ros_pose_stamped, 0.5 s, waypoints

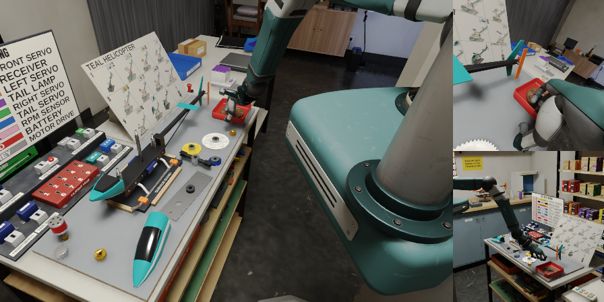R 684 177 57, 8 33 -94, 98 -19 1, 30, tips 16 16 107, 16 78 108, 7 44 72. Base. Camera -188 359 604, 76 -17 -63, -18 -98 5
pose: {position: {x: 0.6836, y: 0.1772, z: 0.0567}, orientation: {x: -0.758, y: -0.628, z: -0.137, w: 0.106}}
gripper: {position: 0.0297}
thumb: {thumb_x: 0.0156, thumb_y: 0.0161, thumb_z: 0.1070}
index: {index_x: 0.0159, index_y: 0.0780, index_z: 0.1077}
middle: {middle_x: 0.0067, middle_y: 0.0436, middle_z: 0.0721}
base: {forward: 0.0000, left: 0.0000, turn_left: 0.000}

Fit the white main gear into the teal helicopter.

pose: {position: {x: 0.5883, y: 0.2300, z: 0.0380}, orientation: {x: -0.739, y: -0.642, z: -0.155, w: 0.135}}
gripper: {position: 0.0298}
thumb: {thumb_x: 0.0154, thumb_y: 0.0161, thumb_z: 0.1069}
index: {index_x: 0.0162, index_y: 0.0787, index_z: 0.1077}
middle: {middle_x: 0.0067, middle_y: 0.0437, middle_z: 0.0737}
base: {forward: -0.0001, left: 0.0000, turn_left: 0.000}
